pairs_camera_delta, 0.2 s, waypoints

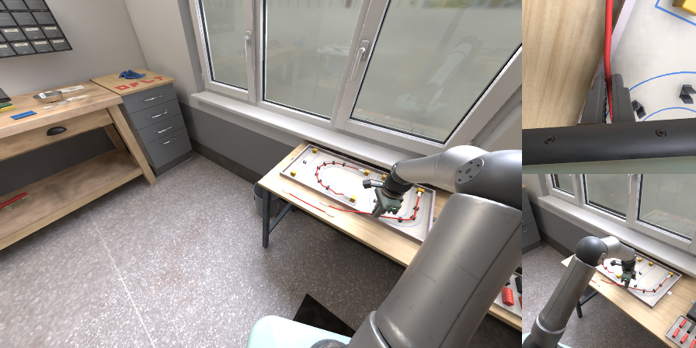R 463 158 747, 0 74 67, 20 -66 72, 6. Base. Camera 657, 0 -74 -67

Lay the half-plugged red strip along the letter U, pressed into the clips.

position x=+7 y=-10 z=+3 rotation rx=-0.5 ry=+8.3 rz=+7.5 grip=+1 | base forward=+0 left=+0 turn_left=+0.0
